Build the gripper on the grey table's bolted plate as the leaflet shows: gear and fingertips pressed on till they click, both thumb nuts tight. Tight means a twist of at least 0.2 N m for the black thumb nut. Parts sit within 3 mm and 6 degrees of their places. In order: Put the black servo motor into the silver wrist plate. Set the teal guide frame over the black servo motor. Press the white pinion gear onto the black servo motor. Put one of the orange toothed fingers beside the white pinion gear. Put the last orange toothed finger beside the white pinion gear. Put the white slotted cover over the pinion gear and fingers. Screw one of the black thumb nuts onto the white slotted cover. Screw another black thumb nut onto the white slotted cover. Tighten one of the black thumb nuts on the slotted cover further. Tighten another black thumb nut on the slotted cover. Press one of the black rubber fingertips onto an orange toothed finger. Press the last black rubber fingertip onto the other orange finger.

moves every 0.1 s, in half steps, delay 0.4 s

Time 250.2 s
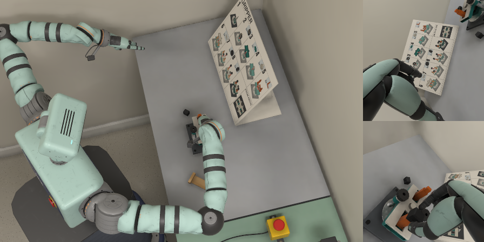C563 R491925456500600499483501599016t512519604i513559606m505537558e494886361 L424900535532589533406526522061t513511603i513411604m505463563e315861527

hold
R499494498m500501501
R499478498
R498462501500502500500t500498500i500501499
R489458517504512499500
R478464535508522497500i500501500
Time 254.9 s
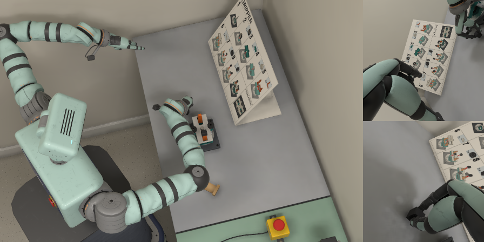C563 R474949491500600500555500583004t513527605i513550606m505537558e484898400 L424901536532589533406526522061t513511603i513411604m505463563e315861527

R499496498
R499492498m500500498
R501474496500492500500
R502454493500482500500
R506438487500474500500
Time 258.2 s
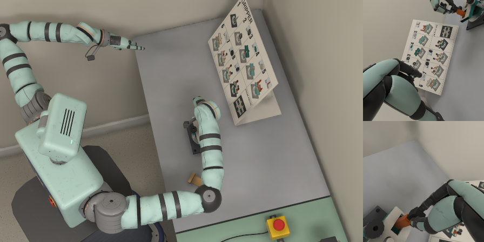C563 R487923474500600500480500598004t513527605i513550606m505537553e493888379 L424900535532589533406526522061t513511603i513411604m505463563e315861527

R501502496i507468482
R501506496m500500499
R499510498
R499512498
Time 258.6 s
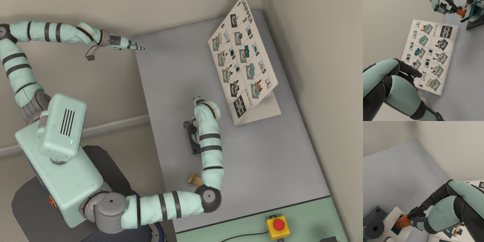C563 R487923474500600500480500598004t513528605i513550606m505538553e493888380 L424901535532589533406526522061t513511603i513411604m505463563e315861527

R499512496
R499514496
R499516498
R499516498
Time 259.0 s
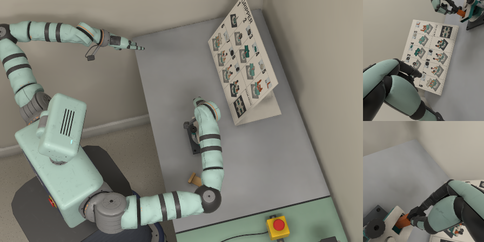C563 R488924474500600500480500598003t513529604i513550606m505538553e493889379 L424900535532589533406526522061t513511603i513411604m505463563e315861527

hold
R499504498
R499498498
R499494498
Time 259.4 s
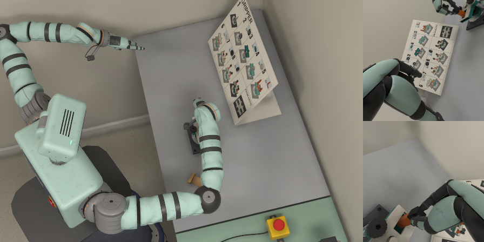C563 R488926474500600501480499598003t513528604i513550606m505538552e493890379 L424900535532589533406526522061t513511603i513411604m505463563e315862527

R499490496
R499488496
hold
hold
R499496496
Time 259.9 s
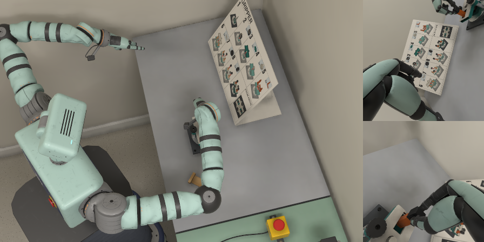C563 R488925474500600500480500598003t513528604i513550606m505538552e493889379 L424901536532589533406526522061t513511603i513411604m505463563e315862527

R499500498t502525489i505474487
Rt501509497i502491497
Rt500499500i500501500
Rt500499500
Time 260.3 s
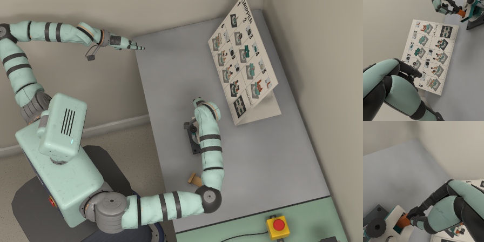C563 R488925474500600500480500598003t514528604i513550606m505538552e493889379 L424900536532589533406526522061t513511603i513411604m505463563e315861527

Rt500499500i499501500
R499498496t500498500i499502500
Rt500495499i499505499m500500501
Rt500493499i500507499m500500502
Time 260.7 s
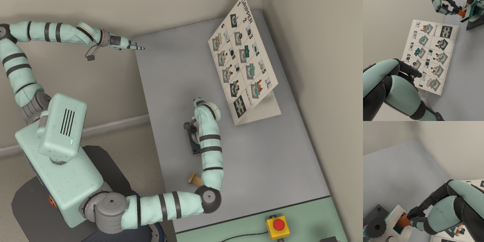C563 R488925474500600500480500598006t513526605i513552606m505538552e493889379 L424900535532589533406526522061t513511603i513411604m505463563e315861527

Rt500495500i500505500m500499506
Ri500502500m500499504
Rt499500500m500499506
Rm500500505
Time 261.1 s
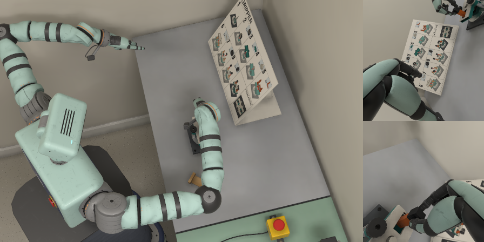C563 R488925474500600500480500598011t513523604i512555605m505538553e493889379 L424900535532589533406526522061t513511603i513411604m505463563e315861527

Rt500501500
hold
hold
R499478498
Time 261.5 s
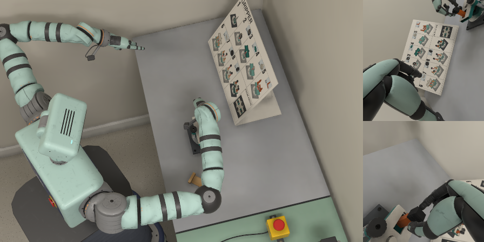C563 R488925474500600500480500598016t513520604i513559605m505536559e493889379 L424901536532589533406526522061t513511603i513411604m505463563e315861527

R502460493
R515462470502508495500e509472470
R527470444507516489500
R538478426510518486500
R544484417509520484500
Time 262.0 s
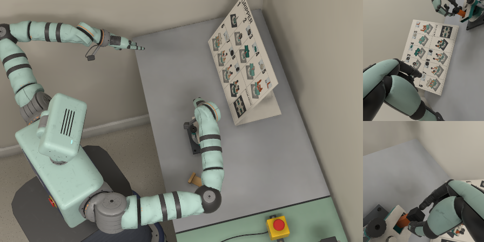C563 R488924474500600500480500598015t513520604i513559605m505537562e493888379 L424901535532589533406526522061t513511603i513411604m505463563e315861527

R545490417509520484500
R544492419511520483500
R544492419511522483500
R544492419512522485500
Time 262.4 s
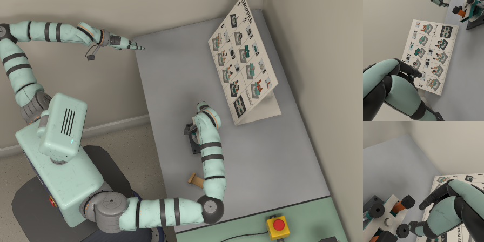C563 R494917464507600505489496599015t513520604i513559605m505537562e495883367 L424901536532589533406526522061t513511603i513411604m505463563e315861527

R544494419514520485500
R544494417514520485500
R544494417514520487500
R543496422514518487500
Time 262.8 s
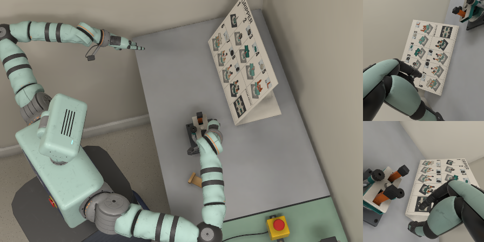C563 R506915444523597512507486599015t513520604i513559605m505537562e490880340 L424900535532589533406526522061t513511603i513411604m505463563e315861527

R536496433513516487500
R529496448511514490500
R516498471
R503498490
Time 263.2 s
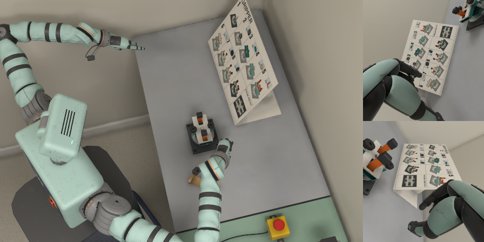C563 R515914428534592517518475595015t513520604i513559605m505537562e483876326 L424900535532589533406526522061t513511603i513411604m505463563e315862527

hold
hold
hold
hold
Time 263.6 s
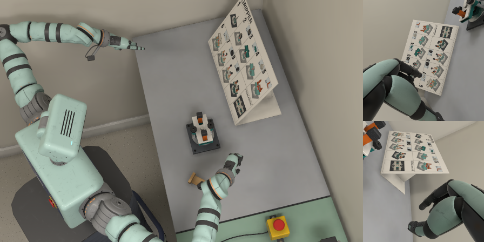C563 R522914417543588521525466591015t513520604i513559605m505537562e476872317 L424900535532589533406526522061t513511603i513411604m505463563e315862527

hold
hold
hold
hold
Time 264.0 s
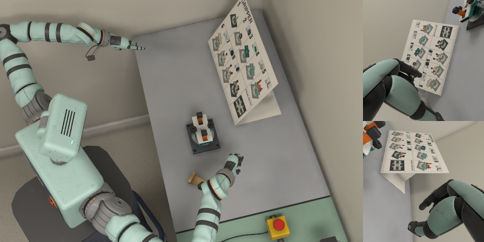C563 R522914417543588521525467591015t513520604i513559605m505537562e476871317 L424900535532589533406526522061t513511603i513411604m505463563e315862527

hold
hold
hold
hold
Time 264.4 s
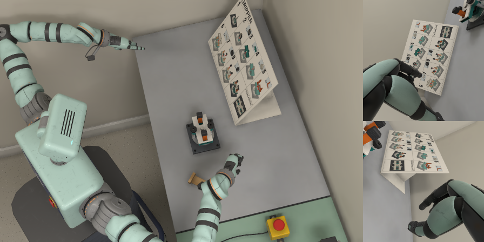C563 R522914417543588521525467591015t513520604i513559605m505537562e476871317 L424900535532589533406526522061t513511603i513411604m505463563e315862527

done
